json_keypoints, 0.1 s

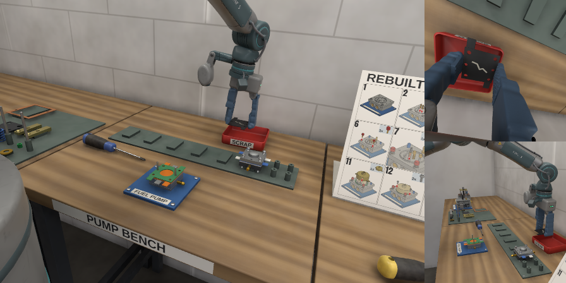R 715 -202 70, 0 12 -99, -5 99 12, 55. Base. Camera -52 -417 372, 85 30 -43, 36 -93 7
{"arm": {"points": [715.6, -215.9, 189.0, 716.7, -239.0, 65.4, 713.3, -164.4, 74.3]}, "base": [0.0, 0.0, 0.000]}

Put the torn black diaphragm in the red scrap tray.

{"arm": {"points": [738.0, -228.0, 186.0, 740.3, -251.4, 62.6, 736.0, -178.0, 70.8]}, "base": [0.0, 0.1, 0.000]}
